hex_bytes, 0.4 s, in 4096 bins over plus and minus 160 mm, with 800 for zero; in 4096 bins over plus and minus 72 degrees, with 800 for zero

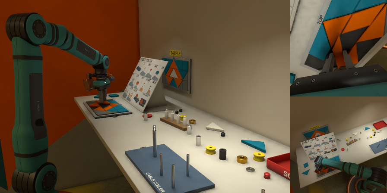R -259 352 1528, 0 100 0, -39 0 -92, 29. Camera 389, -1 22 98, 100 3 0

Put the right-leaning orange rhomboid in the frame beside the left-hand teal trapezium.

80B7FD8747FD7FD82EC5C
